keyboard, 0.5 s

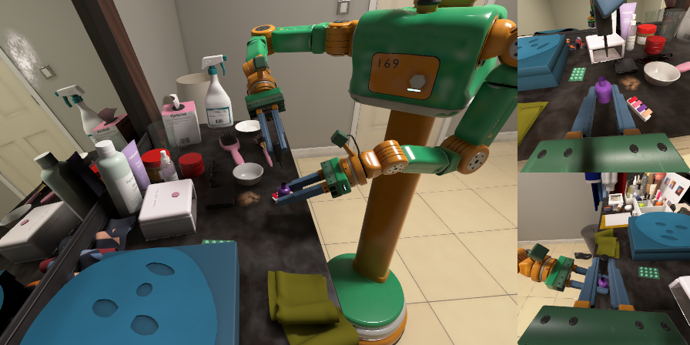R 20 254 464, 15 47 -87, -98 18 -7, 15. L 32 368 452, -92 38 3, 2 -2 100, 26. Camera 436, -3 56 83, 100 6 0

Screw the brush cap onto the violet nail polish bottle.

R> d9 f17 s5 k4 q4 j8 x15 L> x26
